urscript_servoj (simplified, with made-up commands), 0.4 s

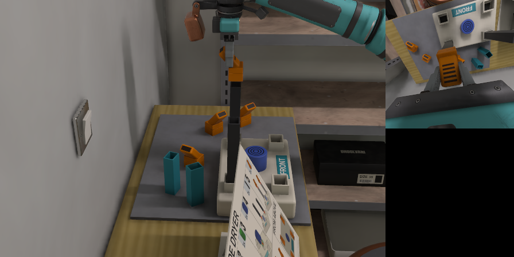R joints 22 4 68 0 108 -8, 610 -218 341, 0 0 -100, 23 97 0, 41. Base. Camera 892 1083 873, -12 -86 -49, -99 15 -2
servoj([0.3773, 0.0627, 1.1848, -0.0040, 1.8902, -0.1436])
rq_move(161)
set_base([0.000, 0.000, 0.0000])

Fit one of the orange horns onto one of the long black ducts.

servoj([0.3770, 0.0561, 1.2054, -0.0037, 1.8747, -0.1421])
rq_move(176)
set_base([0.000, 0.000, 0.0001])
